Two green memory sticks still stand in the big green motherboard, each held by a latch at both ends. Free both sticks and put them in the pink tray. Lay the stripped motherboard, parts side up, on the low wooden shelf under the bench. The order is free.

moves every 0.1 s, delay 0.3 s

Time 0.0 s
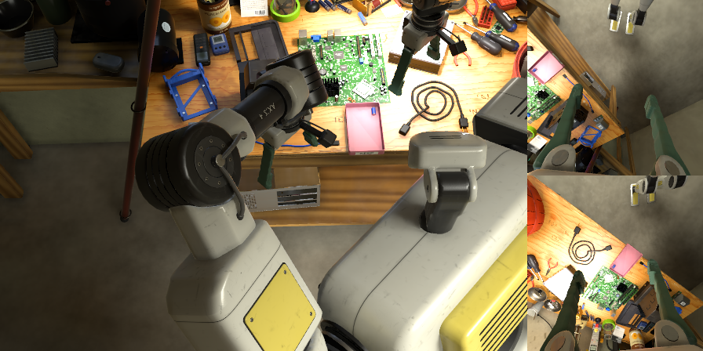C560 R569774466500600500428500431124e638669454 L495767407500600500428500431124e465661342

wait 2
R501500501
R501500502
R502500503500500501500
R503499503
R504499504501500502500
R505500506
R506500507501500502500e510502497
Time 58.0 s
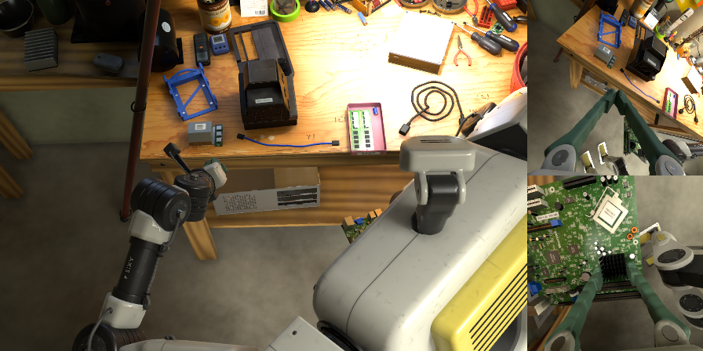C560 R566921400501600501533500406045e617806447 L451798426506571570591467526000e413764311

R480491492502494500500e499515477
R481491494502493500500e500515477
R483491495501493500500e501514476
R485491497501494500500e502513475
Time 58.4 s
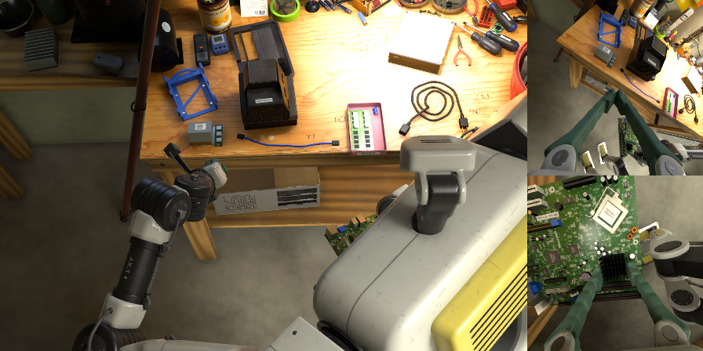C560 R557919396501600500543500410045e616813438 L451798426506571570591467526000e413764311

R486491499502494500500e503513474
R489492501502494499500e504512474
R491492503502494500500e505511475
R493493505502494500500e507509475
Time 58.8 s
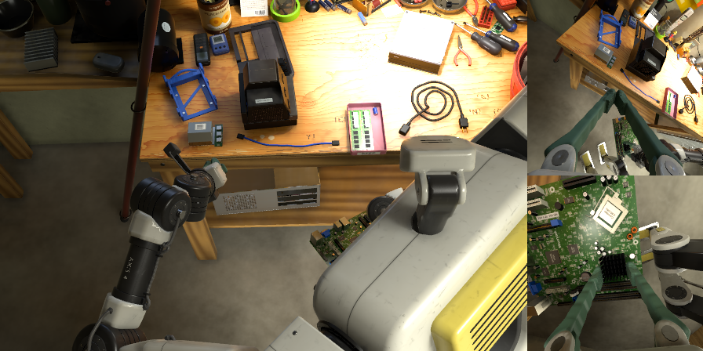C560 R549915394501600500553499415045e616819428 L451798426506571570591467526000e413764311

R496494507502494500500e508508475
R499494510502495500500e509507476
R502495511501495500500e511506476
R506496513501494500500e514504478
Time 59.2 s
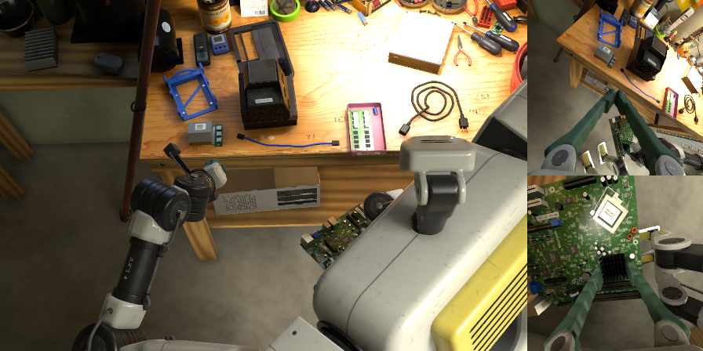C560 R546913396501600500562499421045e617823417 L451798426506571570591467526000e413764311

R510496515502494500500e517501480
R516497516502495500500e520500482
R519498517502496500500e522498485
R522500517502496500500e524496488
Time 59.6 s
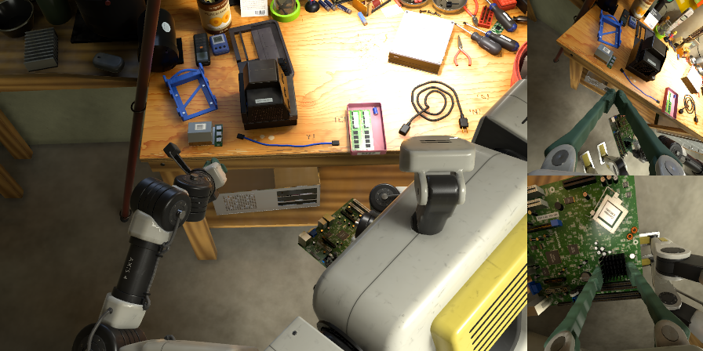C560 R548911401502600498569498428045e621826407 L451798426506571570591467526000e413764311

R523499516502495500500e525494490
R526499515502496500500e526493491
R527499515502496500500e527492493
R529500514502496500500e528491493
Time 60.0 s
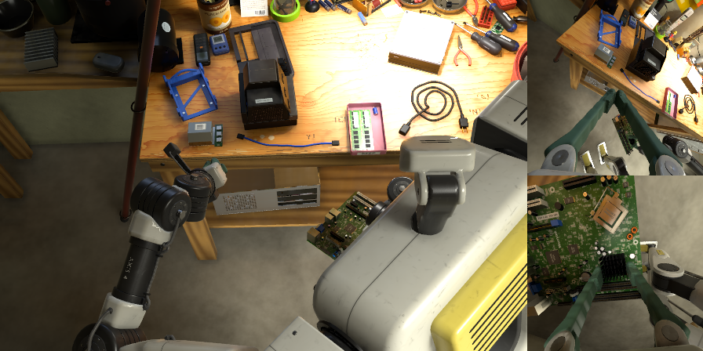C560 R557912408502600498575497434045e629826399 L451798426506571570591467526000e413764311

R528499513502497500500e527490494
R527499510502497500500e526490494
R525498509502497501500e524489495
R524498508502498501500e522489495
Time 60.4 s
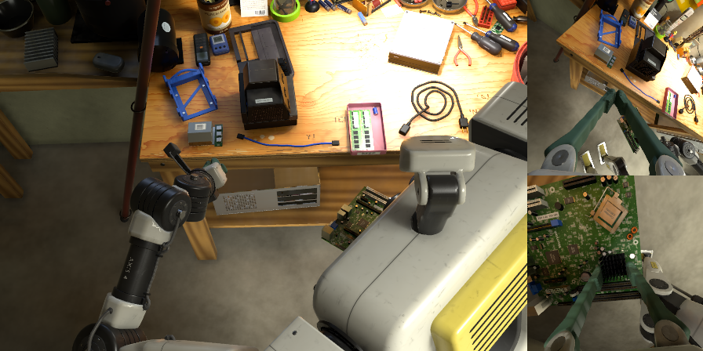C560 R570913414503600498579496439045e639823393 L451798426506571570591467526000e413764311

R521498507502498500500e518490496
R519498505502498500500e515491496
R515497505e514492497
R512497504502499501500e511492498
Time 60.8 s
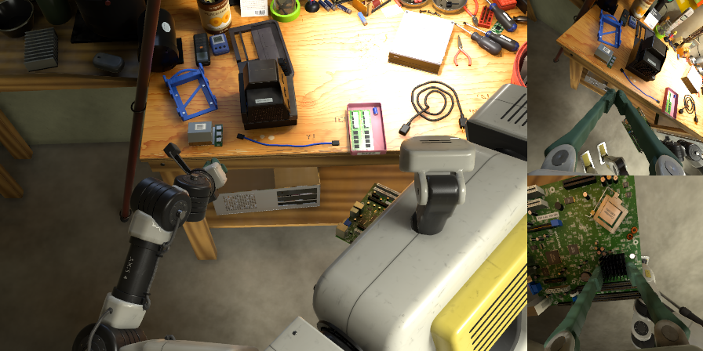C560 R581913417503600498582496443045e648820389 L451798426506571570591467526000e413764311

R509497503
R507498502
R504498501
hold
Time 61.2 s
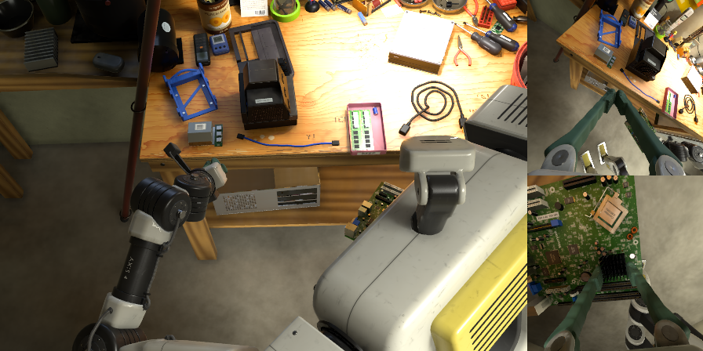C560 R587913418503600498583496445045e653817387 L451798426506571570591467526000e413764311

hold
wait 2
R499497501501499501500
hold
R499497501502500501500
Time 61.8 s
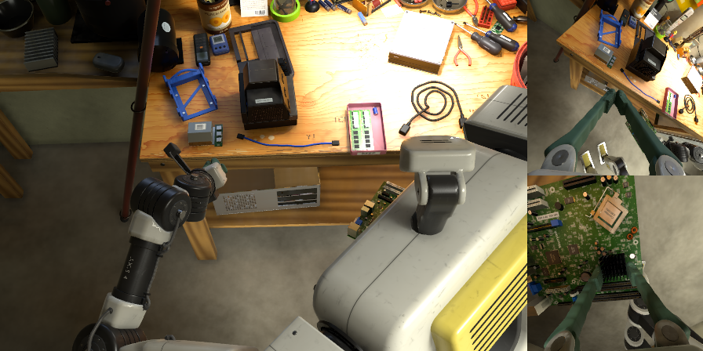C560 R589913419503600498583496445045e655816387 L451798426506571570591467526000e413764311

hold
hold
hold
R500499500 L500503500
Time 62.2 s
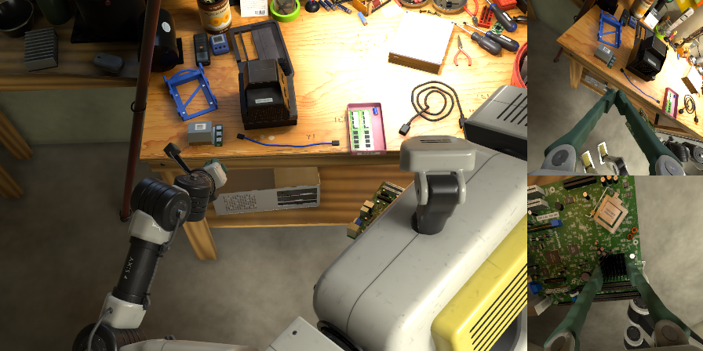C560 R589913419503600498584496445045e655816387 L451798426506571570591467526000e413764311

R501503500e500506501 L500508499e499508501
R502508499e501509505 L500512499e499514501
R501511499501500501500e503511507 L500515499e499518503
R499513501e503512510 L500515500500500500500e499520504
R500517500e504516510 L501522500e498525505
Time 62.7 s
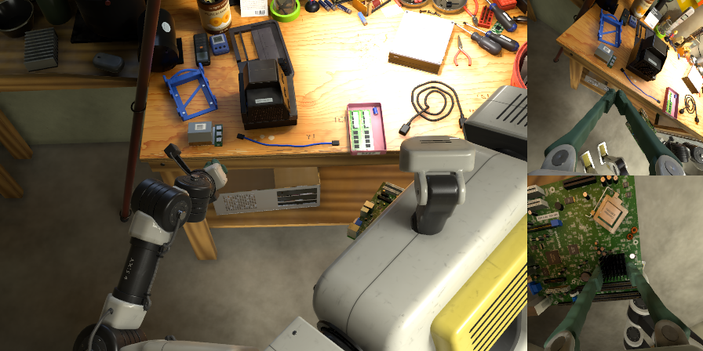C560 R589914419503600498584496445045e655817387 L451800426506571570591467526000e413766311

R500520501e504517510 L500522500e498526504
R500523501e504517511 L500524500e498527502
R499525501e505516514 L500527500e499529501
R500523501e504516512 L500526500e500528501
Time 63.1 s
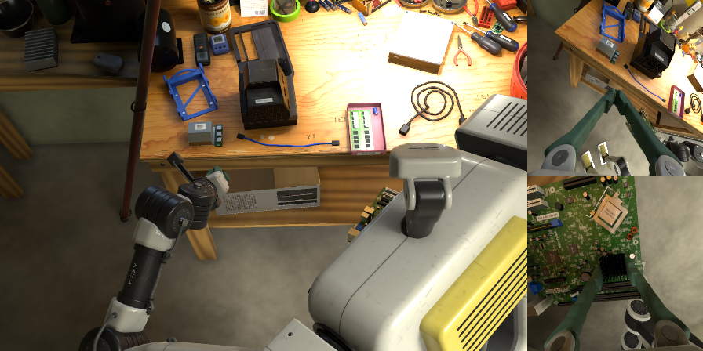C560 R590922418504600497583495445045e656824390 L452808426506572570590466526000e412775312

R500519501e504516508 L500522500e499525502
R499518501e503516508 L500521500e499523502
R499519501e503516508 L500521500e499523502
R500519501e502516507 L500521500e499523502
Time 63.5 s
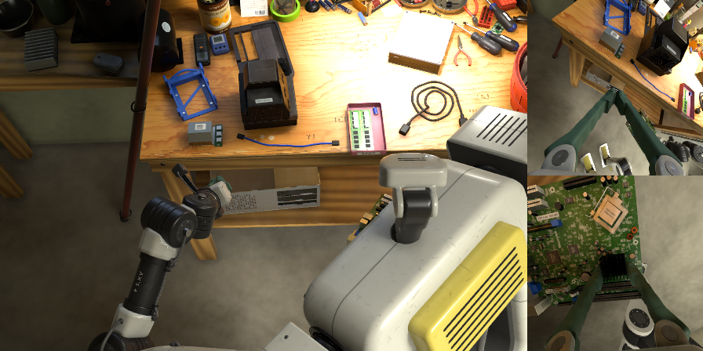C560 R590934418504600497584495445045e657832395 L452820426506571570590466526000e411788313

R499518501e502516507 L500521500e499523502
R499519501e502516508 L500521499e499523502
R500520501e502516508 L499522499e499523501
R500520501e502516507 L499522500e499524501
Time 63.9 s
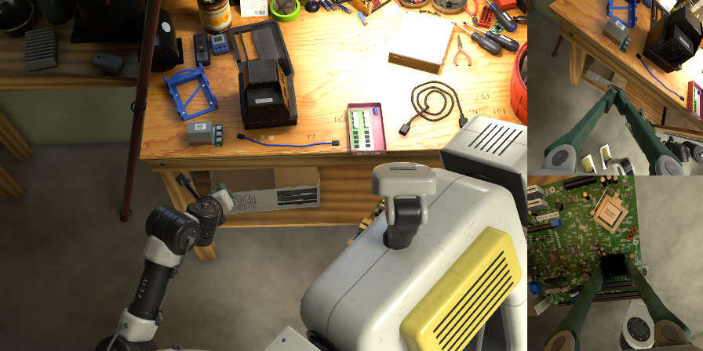C560 R590944418504600497584495445045e658840397 L452830426506571570590466526000e411799314

R499519501e502516507 L500522501e499524502
R499519501e502516508 L500522500e499523502
R500520501e502516508 L500522500e498523502
R500520500e502516507 L500523500e498524502
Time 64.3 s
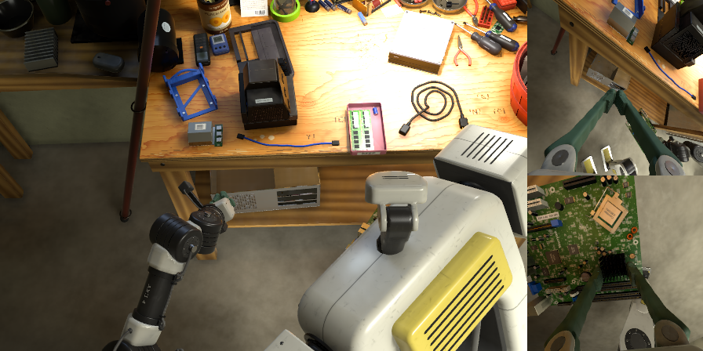C560 R589955418504600497584495445045e658851400 L451841426506571570590467526000e410812315

R500519500e502516507 L500522500e498524502
R499519501e502517507 L500522500e498524503
R499520501e501517508 L500523500e498524503
R500519501e501517508 L500522500e497524503
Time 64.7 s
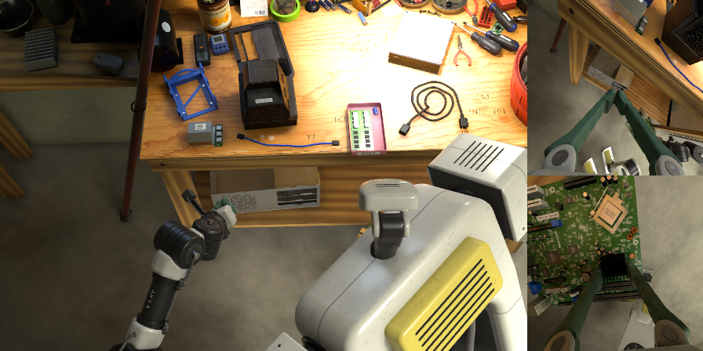C560 R589964418504600497583495445045e658857402 L451849426506571570590466526000e409820316

R500519501e502517508 L500521500e497523504
R500521501e501517508 L500522500e497525504
R499520501e501517508 L500522500e497524504
R499519501e501517508 L500522500e497523504
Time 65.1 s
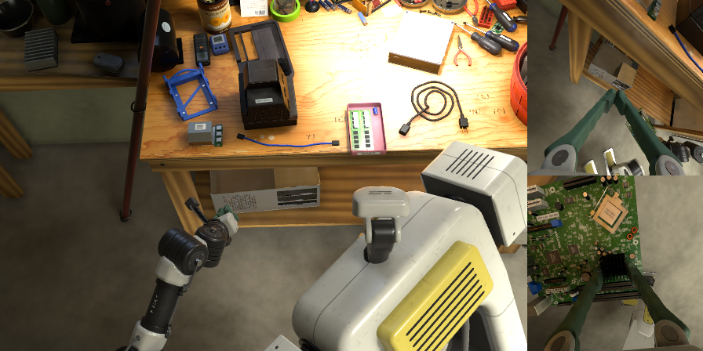C560 R589973418504600497584496445045e658865404 L451859426506571570590466526000e408831317

R499519501e501516508 L500521500e496523505
R499519501e502516509 L500521500e496523505
R499517502e502516509 L500519500e496522506
R499513501e502515508 L500516500e495519508
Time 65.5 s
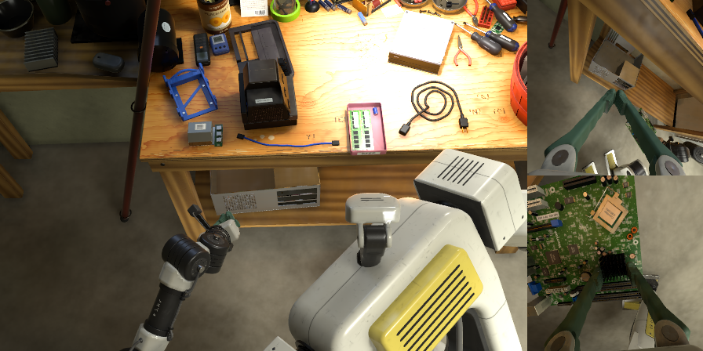C560 R589983418504600497583496445045e658874407 L451869426506571570590466526000e407841319

R500510501e503513508 L500511500e494515508
R500506501e502508508 L500508499e496510506
R499503501e501502506
R498500501502500502500e499498505
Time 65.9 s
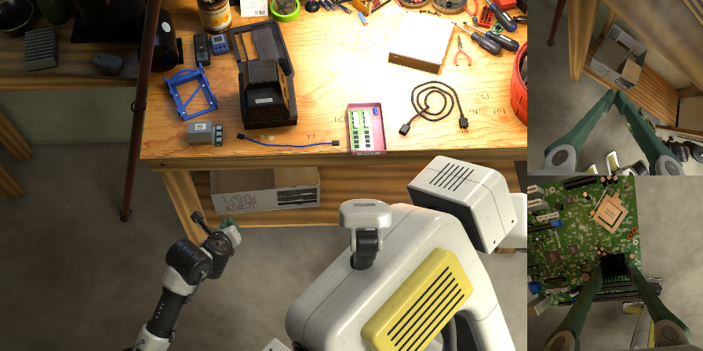C560 R589992419503600498584496445045e659882410 L451877426506571570590466526000e405851322

Re501497503
R500498501 L500502500500500500500
L500501500
hold
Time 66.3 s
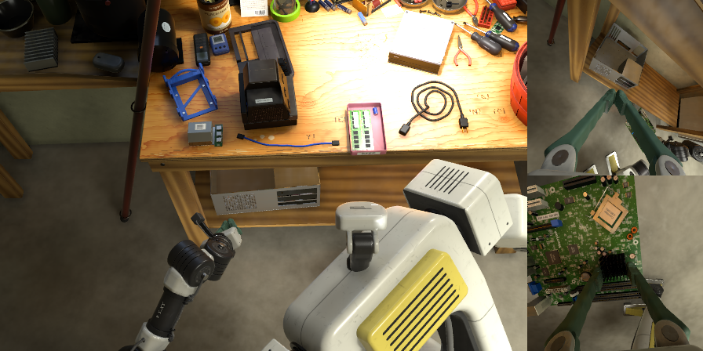C560 R589994419503600498584496445045e659884412 L451879426506571570591467526000e403853324

R497498501
R491498500502502501500
R482499500502503501500
R473500499502504501500
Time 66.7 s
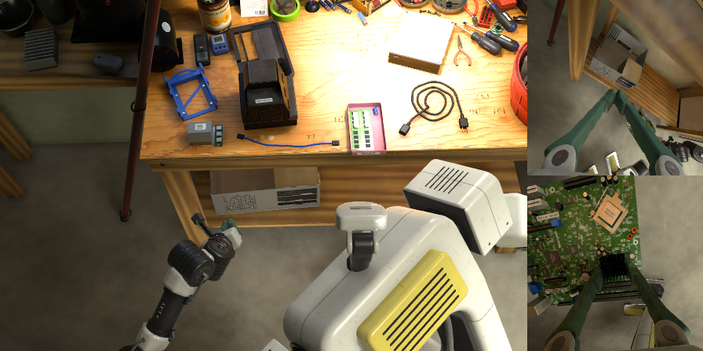C560 R589994419502600498584497445045e660884412 L451879426506571570591467526000e403853324

R466500500502506501500e472522489
R460500501502508501500e466524487
R457500505502509502500e464523488
R458500509502511502500e465521490
